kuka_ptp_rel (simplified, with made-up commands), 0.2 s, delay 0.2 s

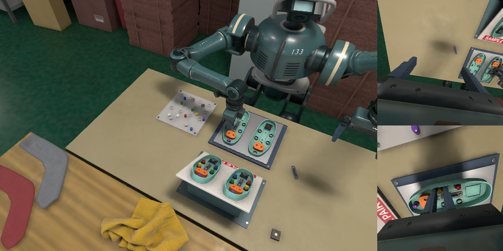R joints 85 29 -84 110 -92 95 -11, 397 -69 34, -1 0 -100, -100 -3 1, 16. L joints -31 139 39 78 130 -96 19, 471 342 271, -1 -1 -100, 0 -100 1, 110. Torso joints 263. Base. Camera 1094 148 897, -54 -33 -77, -52 86 -1

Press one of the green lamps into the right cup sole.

R: PTP_REL {A1 1.87, A2 2.93, A3 1.95, A4 1.45, A5 2.76, A6 1.99, A7 -1.22}
R: GRIP(14.5)
L: PTP_REL {A1 0.02, A2 0.03, A3 0.01, A4 0.04, A5 0.01, A6 0.00, A7 0.05}
